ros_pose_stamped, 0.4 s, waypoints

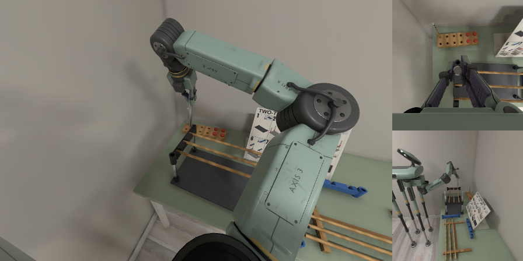R 707 227 375, 50 -1 -87, -3 -100 0, 14. Base. Camera 236 29 625, 72 26 -64, 34 -94 0
pose: {position: {x: 0.7067, y: 0.2273, z: 0.3753}, orientation: {x: 0.966, y: -0.012, z: 0.258, w: 0.004}}
gripper: {position: 0.0141}
base: {forward: 0.0000, left: 0.0000, turn_left: 0.000}

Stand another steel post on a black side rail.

pose: {position: {x: 0.7242, y: 0.2261, z: 0.3722}, orientation: {x: 0.966, y: -0.008, z: 0.259, w: 0.002}}
gripper: {position: 0.0004}
base: {forward: -0.0001, left: 0.0000, turn_left: 0.000}
